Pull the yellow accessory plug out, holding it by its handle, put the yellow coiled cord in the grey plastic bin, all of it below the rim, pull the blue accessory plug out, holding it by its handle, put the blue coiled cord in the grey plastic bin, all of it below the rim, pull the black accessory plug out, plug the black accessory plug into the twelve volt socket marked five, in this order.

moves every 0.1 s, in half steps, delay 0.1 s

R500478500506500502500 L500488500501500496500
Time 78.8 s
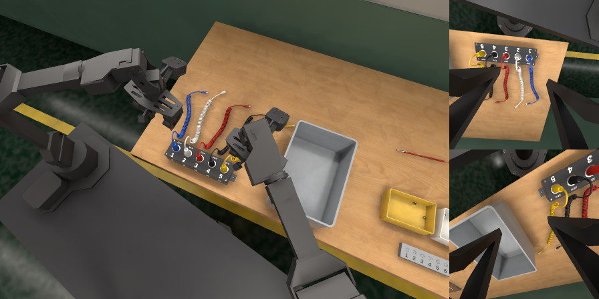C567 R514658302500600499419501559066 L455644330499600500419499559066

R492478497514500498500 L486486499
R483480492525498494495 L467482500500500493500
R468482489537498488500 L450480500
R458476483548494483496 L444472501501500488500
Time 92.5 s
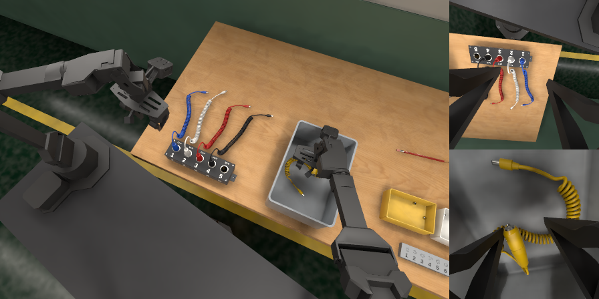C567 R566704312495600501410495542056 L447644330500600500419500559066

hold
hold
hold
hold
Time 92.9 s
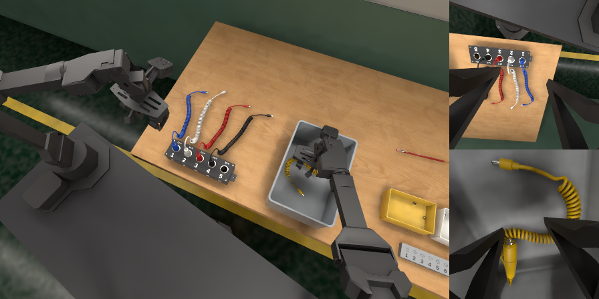C567 R566704312495600501410495542056 L446644330500600500419500559066

hold
R498452509507500500500 L495492496511500486500
R497408510511500498500 L494502491521498478495
R494370508513500500500 L492516484534496471500
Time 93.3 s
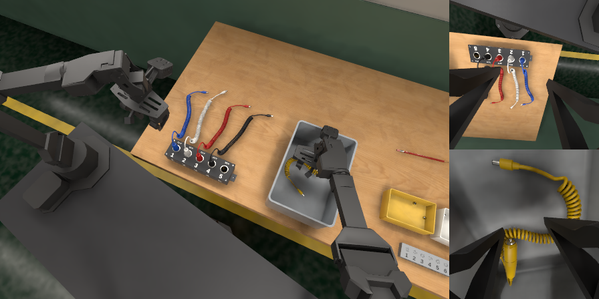C567 R566704312495600500410496542056 L447645330501600502419499559065

R491332508 L490522477540496467497
R491316506516498499500 L491528476542498464500
R491318498 L492532474542498464496
R494328495 L494532475544500465500
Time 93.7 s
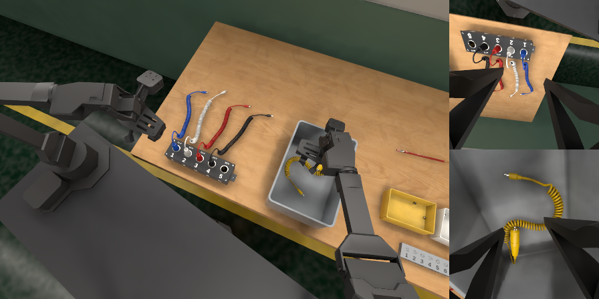C567 R565689311495600500409495542056 L446651327513596523417499555054

R495342494 L495534474544500465497
R495360496 L498542473546502469500
R496380499513498500500 L499552472546502472497
R497404500 L496552472548500473500
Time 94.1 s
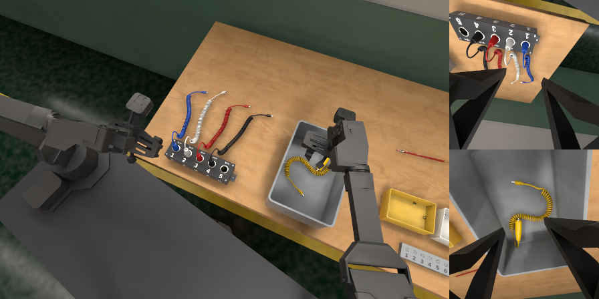C567 R565673309495600500409495542056 L445659324526585545415499553048

L494556471549500474497
L494552471549500474500
L494548471549500474500
L496550475549500474500
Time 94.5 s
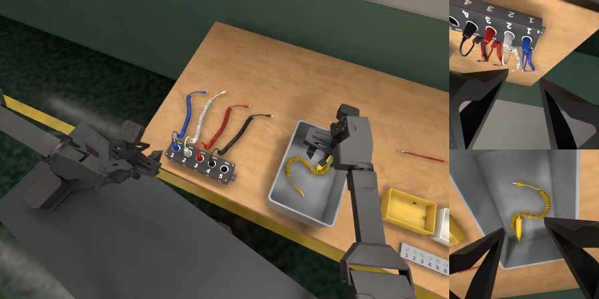C567 R565670309495600500409495541056 L444667319536568564413499550045

L500554480546500475496
L504560491544500475500
L508562503540502480500
L509560514535500484500
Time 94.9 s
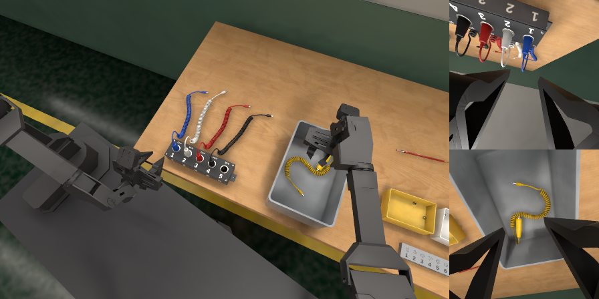C567 R565670309495600500409495541056 L444676317542546578412500548041

L510554523526500489500
L508538519518500493500
hold
hold
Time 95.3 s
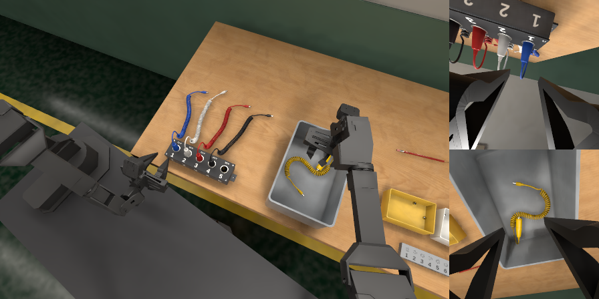C567 R565669309495600500409495541056 L446684319545533583412499548041

hold
hold
hold
L508516519500500500500
L518534533500502500497
